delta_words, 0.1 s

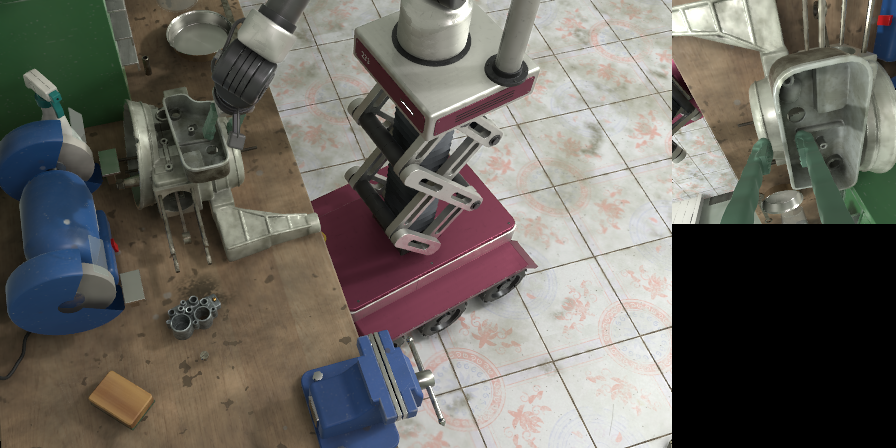R -172 1041 904, -25 90 35, -93 -12 -35, 26. Camera 1244, 3 83 56, 100 -3 0

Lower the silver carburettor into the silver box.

R left 1 up 33 near 8 ccw 1
